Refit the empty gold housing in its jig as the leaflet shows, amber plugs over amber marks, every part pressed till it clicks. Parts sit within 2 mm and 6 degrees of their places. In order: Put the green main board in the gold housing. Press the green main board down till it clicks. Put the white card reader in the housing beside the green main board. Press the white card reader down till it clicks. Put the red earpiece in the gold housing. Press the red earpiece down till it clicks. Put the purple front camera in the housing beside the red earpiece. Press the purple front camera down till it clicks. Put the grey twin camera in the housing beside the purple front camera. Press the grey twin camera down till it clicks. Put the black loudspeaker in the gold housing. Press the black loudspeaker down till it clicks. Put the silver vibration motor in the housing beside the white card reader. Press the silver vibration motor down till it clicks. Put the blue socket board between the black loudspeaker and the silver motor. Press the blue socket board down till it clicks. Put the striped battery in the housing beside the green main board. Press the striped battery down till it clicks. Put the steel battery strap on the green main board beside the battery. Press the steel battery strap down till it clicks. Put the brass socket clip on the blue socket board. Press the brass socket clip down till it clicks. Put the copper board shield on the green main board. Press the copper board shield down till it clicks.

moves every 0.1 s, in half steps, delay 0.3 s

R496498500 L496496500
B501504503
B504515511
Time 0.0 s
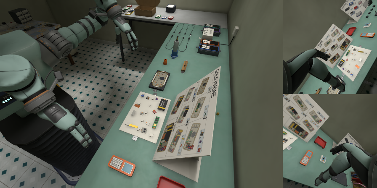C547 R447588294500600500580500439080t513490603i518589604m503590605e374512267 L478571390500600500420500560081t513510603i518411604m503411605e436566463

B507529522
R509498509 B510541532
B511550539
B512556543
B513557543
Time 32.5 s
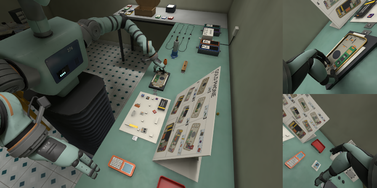C547 R455588274500600500592500461080t513490603i518589604m503590605e362543261 L526650435500600500408500539009t515476591i515445592m505463562e464585503

Lt500499500i500505500
Lt500498500i501506500
Lt500497499i501506499
Lt500496499
Lt500496499
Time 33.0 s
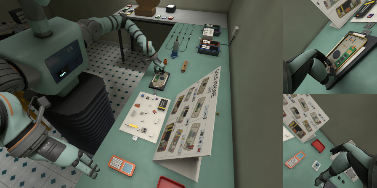C547 R455588274500600500592500461080t513490603i518589604m503590605e362543261 L526650435500600500408500539002t515473591i515452592m505463562e464585503

Lt500496500
Lt500496500
L498498499t500496500
L498500499t500496500
Lt500499499i500503499m500500499
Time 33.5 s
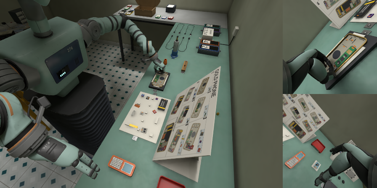C547 R455588274500600500592500461080t513490603i518589604m503590605e362543261 L526650435500600500408500539000t515468590i516457591m505463563e464585503

Lt500499498m500500497
L499500502i501504498
L499502502m500500497
L497502501t501498499m500500498
L497502501500498500500i500502499m500500498
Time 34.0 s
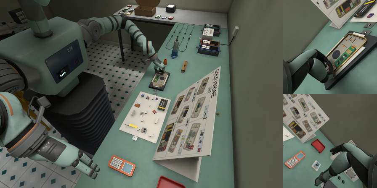C547 R455588274500600500592500461080t513490603i518589604m503590605e362543261 L526651435500600500408500539000t514467590i516457592m505463561e464586503

L498502499
L498506499
L497512501
L497516501
L497516501
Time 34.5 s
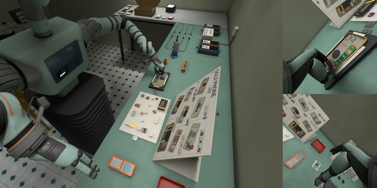C547 R455588274500600500592500461080t513490603i518589604m503590605e362543261 L526652435500600500408500538000t514467590i516458591m505463558e464587503

L497516501
L497512501
L497504501
L497496501502500501500
L497490501
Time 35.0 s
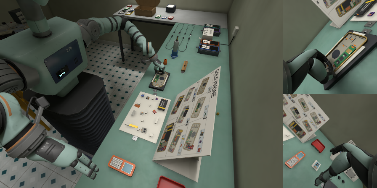C547 R455588273500600500592500461080t513490603i518589604m503590605e362543261 L527652435500600499408501538000t514467589i516458590m505463558e464588503

L497486501
hold
hold
hold
hold
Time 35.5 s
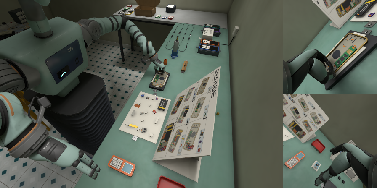C547 R455588274500600500592500461080t513490603i518589604m503590605e362543261 L527650435500600500408500538000t515467590i516458591m505463558e464586503

L497494492t500499500i500500499
L494486476500502500500t500506501i499491501m500500502
L487476444500508500500t499514501i498482501m500500504
L481470411500512500500t499516500i498481500m500500504
L478476391500512500500t499513501
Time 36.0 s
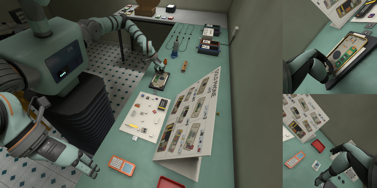C547 R455588274500600500592500461080t513490603i518589604m503590605e362543261 L526650434500600500408500538000t515467590i516457591m505463558e465587502

L477484382500514500500t499507500
L478490380500514500500m500500501
L477494382498514499500t500501499
L475496381498514499500
L476498384500514500500
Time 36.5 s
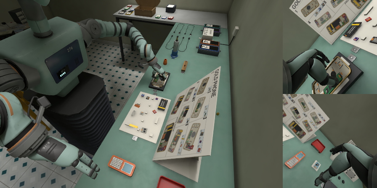C547 R455588274500600500592500461080t513490603i518589604m503590605e362543261 L521645407500600501413499549021t513484591i514438591m505463562e478601486

L478498386500514500500
L479496393498514499500
L482498409498514499500
L483500427498512499500
L487502446498510499500
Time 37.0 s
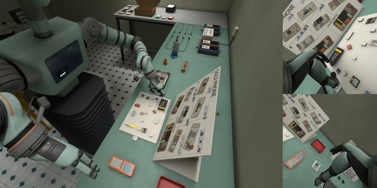C547 R455588273500600500592500461080t513490603i518589604m503590605e362543261 L516645374500600501420499560022t513485590i514437591m505463562e488611459

L492504465498508499500
L495504481498506499500
L497500492
hold
hold
